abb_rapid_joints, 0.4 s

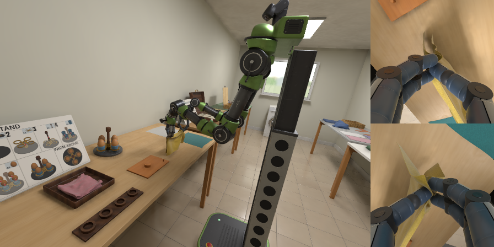R joints -10 8 103 14 -73 159, 559 -107 964, 0 0 -100, -85 -52 0, 0, tips 0 -9 145, 12 3 146, -12 4 146. L joints -10 8 103 14 -74 159, 561 113 968, 0 0 -100, 85 -52 0, 0, tips 0 5 145, 12 -2 146, -12 -3 147. Torso joints 728. Base. Camera 2 1130 1381, 39 -88 -26, -90 -43 11
T_ROB_R: MoveAbsJ [-10.3,7.9,102.6,14.1,-72.8,159.5], vmax, fine, tool0;
T_ROB_R: g_MoveTo 0.0;
T_ROB_R: Set_thumb [0.0,-9.1,144.5];
T_ROB_R: Set_index [11.5,3.3,145.9];
T_ROB_R: Set_middle [-11.5,4.1,146.1];
T_ROB_L: MoveAbsJ [-9.7,8.2,103.0,14.3,-73.5,158.9], vmax, fine, tool0;
T_ROB_L: g_MoveTo 0.0;
T_ROB_L: Set_thumb [0.0,5.2,145.1];
T_ROB_L: Set_index [11.5,-1.9,146.2];
T_ROB_L: Set_middle [-11.5,-3.2,147.3];
Set_torso [727.8];
Set_base [0.0,0.0,0.0];

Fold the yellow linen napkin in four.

T_ROB_R: MoveAbsJ [-10.0,9.6,103.8,14.4,-75.8,159.6], vmax, fine, tool0;
T_ROB_R: g_MoveTo 0.1;
T_ROB_R: Set_thumb [0.0,13.7,132.4];
T_ROB_R: Set_index [11.5,-14.3,136.2];
T_ROB_R: Set_middle [-11.5,-14.1,136.0];
T_ROB_L: MoveAbsJ [-9.4,9.4,104.1,14.6,-75.9,159.0], vmax, fine, tool0;
T_ROB_L: Set_thumb [0.0,-18.9,130.9];
T_ROB_L: Set_index [11.5,15.9,136.3];
T_ROB_L: Set_middle [-11.5,17.4,136.1];
Set_base [0.1,0.1,0.0];
